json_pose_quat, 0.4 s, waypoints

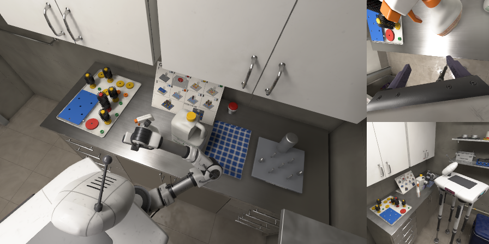R 428 215 203, 2 44 -90, 52 -77 -36, 90. Base. Camera 222 -238 1124, 42 32 -85, 65 -76 3
{"arm": {"position": [0.428, 0.215, 0.203], "rotation": [0.213, -0.939, -0.262, -0.071], "gripper": 0.090}, "base": [0.000, 0.000, 0.000]}

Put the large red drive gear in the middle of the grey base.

{"base": [-0.010, 0.011, -0.001]}
